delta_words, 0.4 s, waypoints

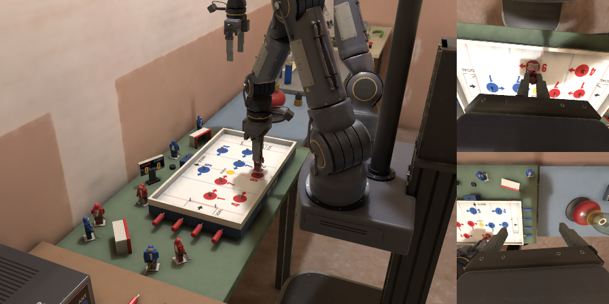R 25 423 1513, 0 100 0, 32 0 95, 110. L 88 638 1168, 1 100 0, -41 0 -91, 13. Base. Camera 746, 0 47 88, 100 0 0

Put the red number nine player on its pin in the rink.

R right 0 tipaway 0 L down 16 close 13 B500500500
